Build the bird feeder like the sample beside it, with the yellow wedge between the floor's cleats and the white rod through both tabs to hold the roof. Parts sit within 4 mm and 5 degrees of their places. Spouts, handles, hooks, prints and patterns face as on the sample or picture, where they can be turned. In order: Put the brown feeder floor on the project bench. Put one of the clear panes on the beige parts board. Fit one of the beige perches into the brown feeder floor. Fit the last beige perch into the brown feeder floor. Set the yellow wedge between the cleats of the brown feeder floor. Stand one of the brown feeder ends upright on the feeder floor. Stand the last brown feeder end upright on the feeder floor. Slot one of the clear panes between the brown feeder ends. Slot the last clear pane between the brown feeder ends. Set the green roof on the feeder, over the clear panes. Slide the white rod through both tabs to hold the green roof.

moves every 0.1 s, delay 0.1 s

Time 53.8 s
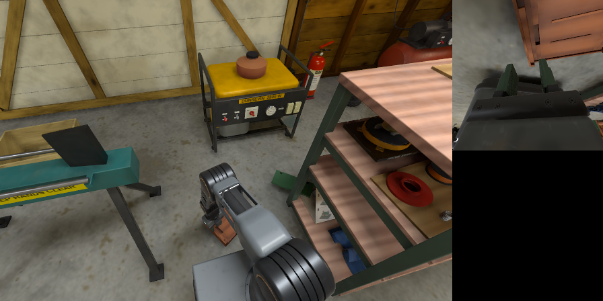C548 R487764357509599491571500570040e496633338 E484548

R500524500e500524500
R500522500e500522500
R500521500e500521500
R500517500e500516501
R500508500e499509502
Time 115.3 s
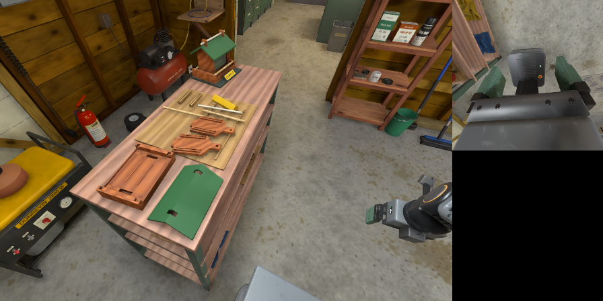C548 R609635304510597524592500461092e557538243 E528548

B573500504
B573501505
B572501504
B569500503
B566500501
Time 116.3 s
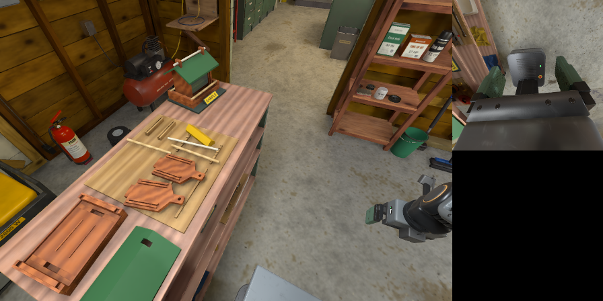C548 R609635304510597524592500461092e557538242 E528548

B532500502
B524500501
B515500501
B508500500
hold
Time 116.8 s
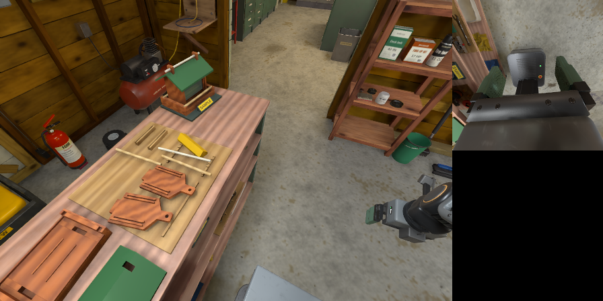C548 R609635304510597524592500461092e557538242 E528548

hold
hold
B502500500
B506500501
B510500501
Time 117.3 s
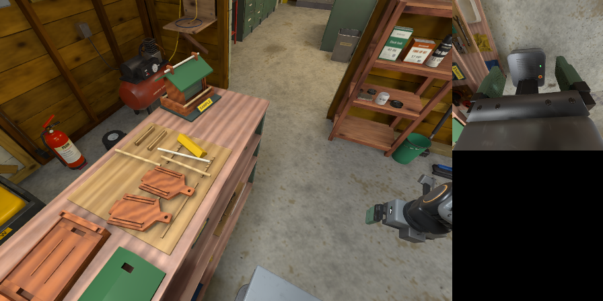C548 R609635304510597524592500461092e557538243 E528548

B515500501
B520500501
B526500502
B530500503
B535500503
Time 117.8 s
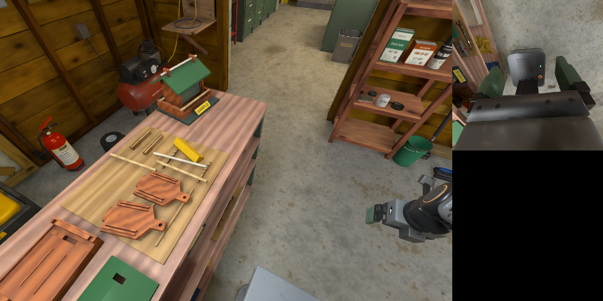C548 R609635304510597524592500461092e557538243 E528548

B539500503
B543500503
B547500504
B552500505
B556500505
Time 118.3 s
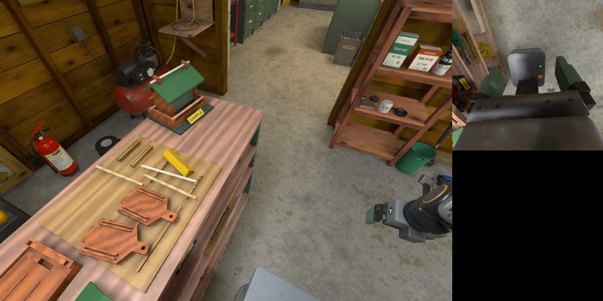C548 R609635304510597524592500461092e557538243 E528548

B558500505
B561500505
B564500505
B568501505
B570501506
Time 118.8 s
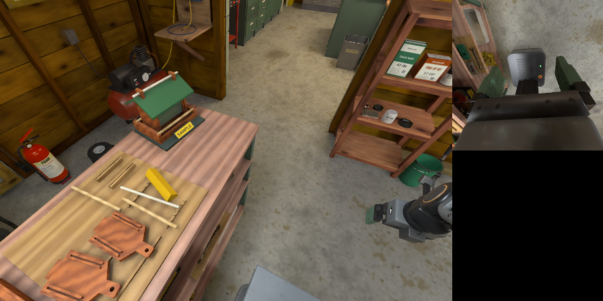C548 R609635304510597524592500461092e557538243 E528548

B572501505
B573500503
B574500504
B576500506
B578501507
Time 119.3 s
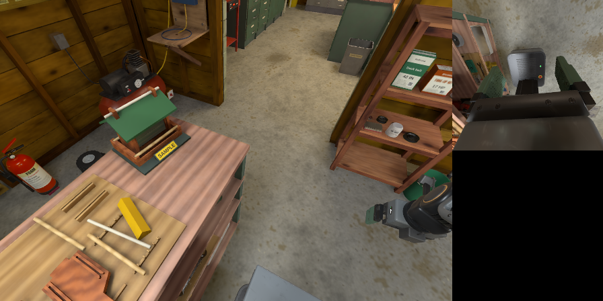C548 R609635304510597524592500461092e557538242 E528548

B578501507
B578501505
B577500504
B577500505
B576500506
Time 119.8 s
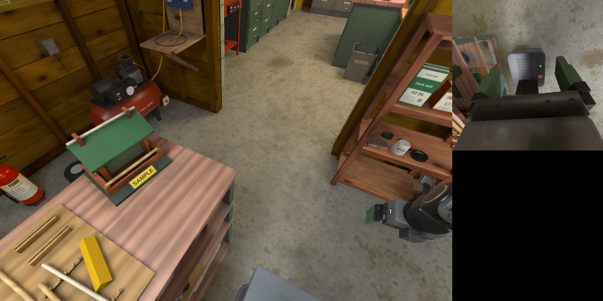C548 R609635304510597524592500461092e557538242 E528548

B575501507
B573501506
B571500505
B570500503
B567500504
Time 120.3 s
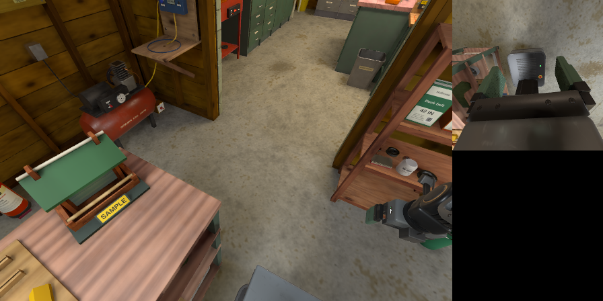C548 R609635304510597524592500461092e557538242 E528548

B564500506
B561500505
B557500505
B554500505
B550500504
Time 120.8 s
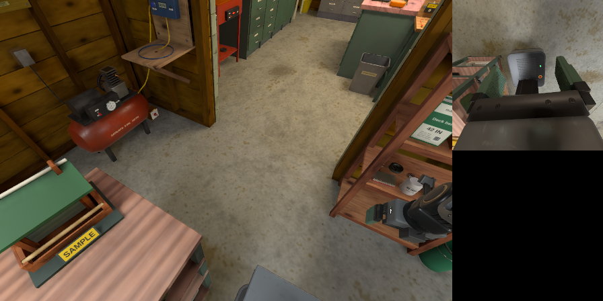C548 R609635304510597524592500461092e557538242 E528548

B547500504
B543500504
B539500504
B534500503
B528500502
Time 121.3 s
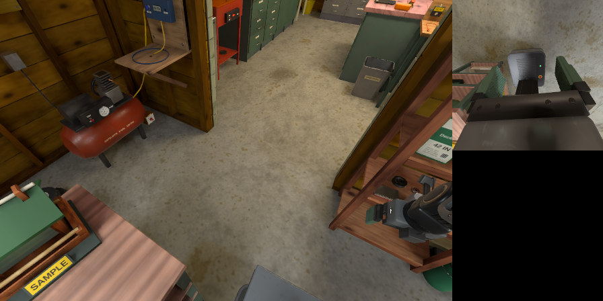C548 R609635304510597524592500461092e557538242 E528548

B524500502
B519500501
B515500501
B509500500
B504500500
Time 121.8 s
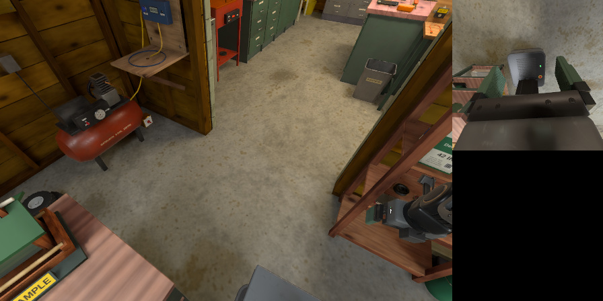C548 R609635304510597524592500461092e557538242 E528548

B503500503
B506500509
B512501518
B518501528
R500500501 B523501536
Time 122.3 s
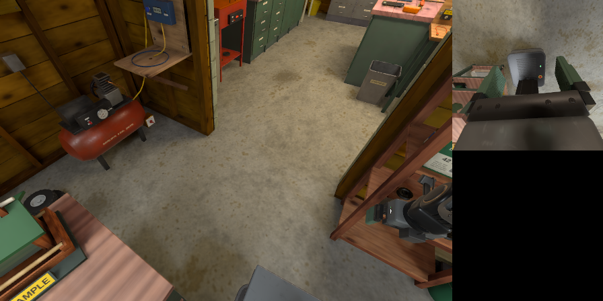C548 R609635304510597524592500461092e557538243 E528548

B528501542
B533502550
B537502557
R499500501 B541503562
R499500500 B545503566
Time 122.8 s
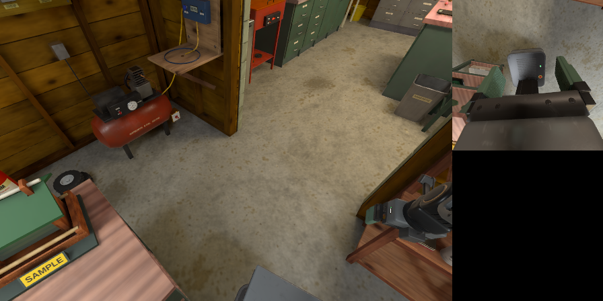C548 R609635304510597524592500461092e557538243 E528548

B549504573
B551504575
B553504580
B554504580
B555505583
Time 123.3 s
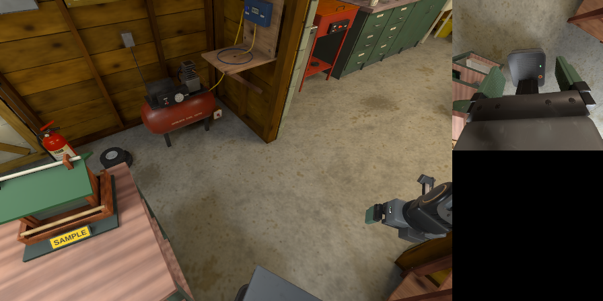C548 R609635304510597524592500461092e557538242 E528548

B556505584
B556505584
B556505582
B554505581
B553505579
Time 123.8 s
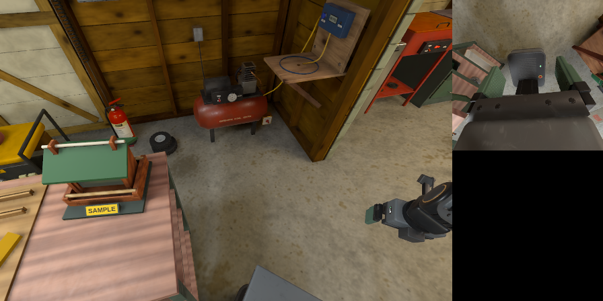C548 R609635304510597524592500461092e557538242 E528548

B550504575
B547504569
B544503565
B541503560
B537503553
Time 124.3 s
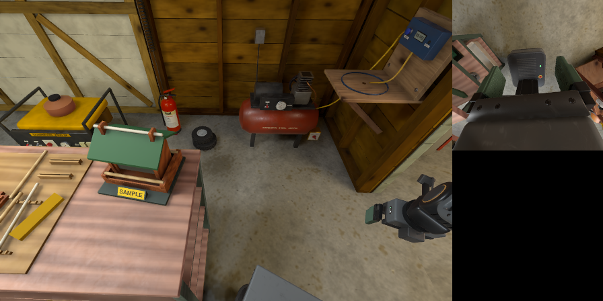C548 R609635304510597524592500461092e557538243 E528548

B532502547
B527502538
B522502530
B516501522
B511501514
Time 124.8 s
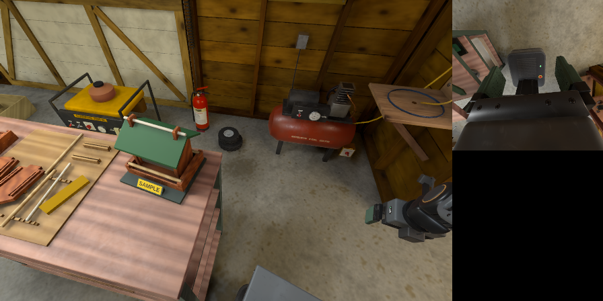C548 R609635304510597524592500461092e557538242 E528548

R501500499 B505501507
B505501505
B512501508
B525501514
B538501516
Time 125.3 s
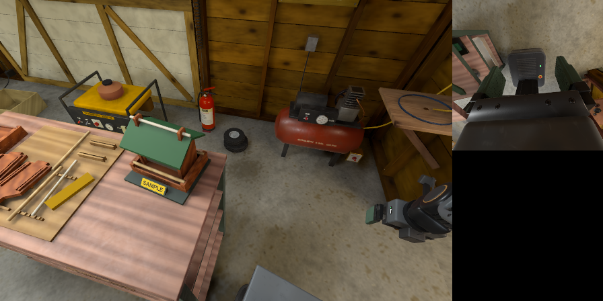C548 R609635304510596524592500461092e557538243 E528548

B549501517
B557501520
R500500501 B563501524
B566501526
B565501527
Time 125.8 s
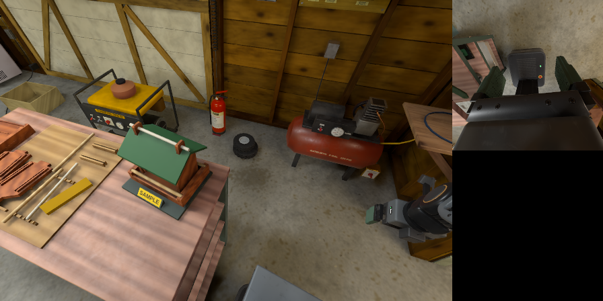C548 R609635304510597524592500461092e557538243 E528548

B563501526
B557501524
B549500521
B538500515
B527500511
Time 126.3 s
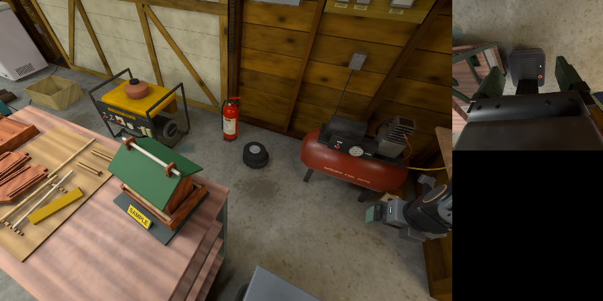C548 R609635304510597524592500461092e557538242 E528548

B514499506
hold
hold
hold
hold
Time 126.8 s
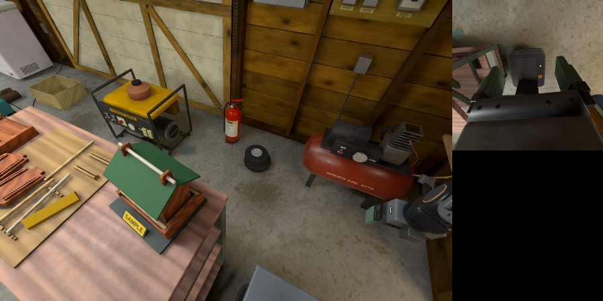C548 R609635304510597524592500461092e557538243 E528548

hold
hold
hold
hold
B500500500
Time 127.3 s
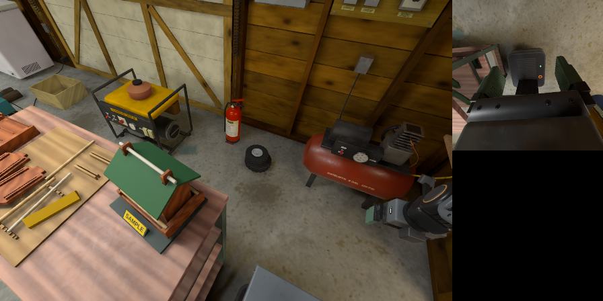C548 R609635304510597524592500461092e557538242 E528548

B503500500
B510500501
B520500503
B531500506
B541500508
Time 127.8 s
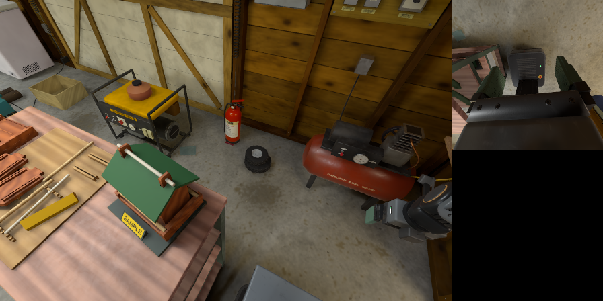C548 R609635304510597524592500461092e557538243 E528548

B549501509
B556501510
B563501511
B566501510
B569501511
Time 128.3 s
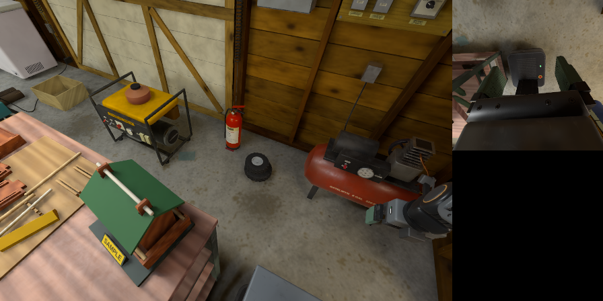C548 R609635304510597524592500461092e557538243 E528548

B570501510
B571501510
B568501511
B563501510
B558500509
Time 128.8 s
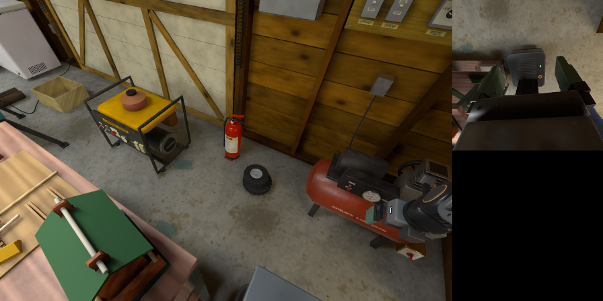C548 R609635304510597524592500461092e557538242 E528548

B552500507
B544500508
B535500508
B525500505
B514500502
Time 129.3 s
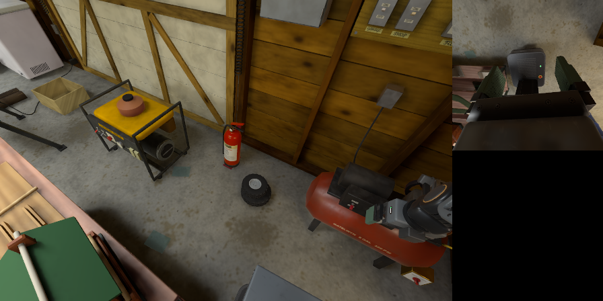C548 R609635304510597524592500461092e557538242 E528548

B506500502
B504500506
B508500514
B514500524
B519501533
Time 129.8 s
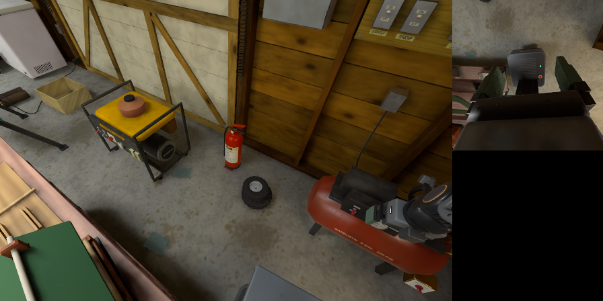C548 R609635304510597524592500461092e557538243 E528548

R500500501 B524501541
B529501548
B534502554
B537502562
R499500501 B541503568
